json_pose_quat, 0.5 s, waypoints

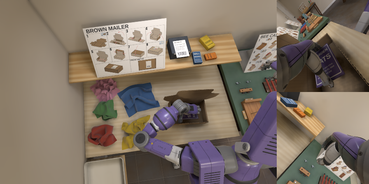R 479 -305 349, 8 -8 -99, 99 13 7, 44, tips 15 17 124, 21 76 125, 4 76 126, -13 76 122. L 361 96 72, 8 -1 -100, 8 100 0, 96, tips 17 24 117, 22 -115 119, 4 -115 123, -12 -114 118. Base. Camera 173 462 1216, 32 -3 -95, -13 -99 -1
{"right": {"position": [0.479, -0.305, 0.349], "rotation": [0.057, 0.658, 0.751, -0.001], "gripper": 0.044, "thumb": [0.015, 0.017, 0.124], "index": [0.021, 0.076, 0.125], "middle": [0.004, 0.076, 0.126], "ring": [-0.013, 0.076, 0.122]}, "left": {"position": [0.361, 0.096, 0.072], "rotation": [0.042, 0.039, 0.998, -0.004], "gripper": 0.096, "thumb": [0.017, 0.024, 0.117], "index": [0.022, -0.115, 0.119], "middle": [0.004, -0.115, 0.123], "ring": [-0.012, -0.114, 0.118]}, "base": [0.000, 0.000, 0.000]}

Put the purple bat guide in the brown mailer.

{"right": {"position": [0.479, -0.304, 0.349], "gripper": 0.045, "thumb": [0.015, 0.018, 0.124], "index": [0.021, 0.077, 0.125]}, "left": {"position": [0.362, 0.096, 0.010], "rotation": [0.044, 0.039, 0.998, -0.003], "thumb": [0.012, 0.019, 0.118], "index": [0.022, -0.100, 0.124], "middle": [0.005, -0.097, 0.126], "ring": [-0.011, -0.109, 0.120]}}
